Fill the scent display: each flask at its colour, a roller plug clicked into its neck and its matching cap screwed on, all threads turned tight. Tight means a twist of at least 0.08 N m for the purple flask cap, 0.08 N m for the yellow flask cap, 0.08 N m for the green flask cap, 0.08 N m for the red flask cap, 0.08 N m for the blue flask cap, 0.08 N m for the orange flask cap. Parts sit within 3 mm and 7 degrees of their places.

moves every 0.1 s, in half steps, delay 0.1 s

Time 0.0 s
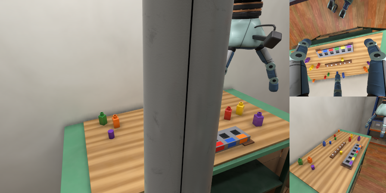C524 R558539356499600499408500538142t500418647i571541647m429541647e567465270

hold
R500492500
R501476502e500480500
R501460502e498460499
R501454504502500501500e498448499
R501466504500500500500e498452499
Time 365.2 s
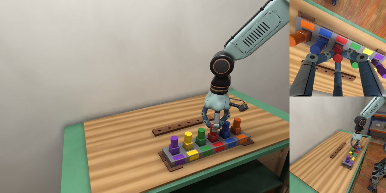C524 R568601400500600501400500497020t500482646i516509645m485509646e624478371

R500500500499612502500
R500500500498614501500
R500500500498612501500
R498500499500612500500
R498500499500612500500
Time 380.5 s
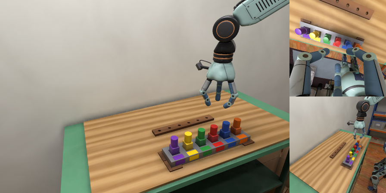C524 R568573399500600500599500512051t500467646i529517647m471517646e635468364

done
